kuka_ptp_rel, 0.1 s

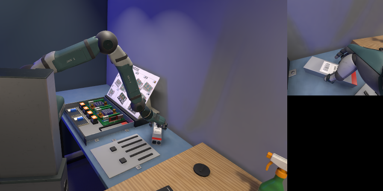R joints 80 56 102 -23 41, 197 -610 913, 43 -17 -88, -38 -93 -1, 47, tips 15 4 125, 15 89 125, 6 43 74. Torso joints 766. Base. Camera -763 -313 1548, 90 -18 -40, -15 -98 9

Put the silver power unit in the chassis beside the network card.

PTP_REL {A1 -0.13, A2 0.40, A3 -0.72, A4 0.87, A5 -1.96}
GRIP(47.6)
